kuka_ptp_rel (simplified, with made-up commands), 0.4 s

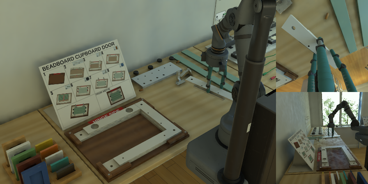R joints 62 -36 23 113 -13 50 -51, 431 -288 852, 0 0 -100, 20 -98 0, 66. Torso joints 666. Base. Camera -552 945 1906, 64 -50 -58, -62 -79 0

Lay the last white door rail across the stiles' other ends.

PTP_REL {A1 -2.39, A2 -5.84, A3 -4.50, A4 6.49, A5 0.37, A6 -3.02, A7 -6.17}
GRIP(53.6)
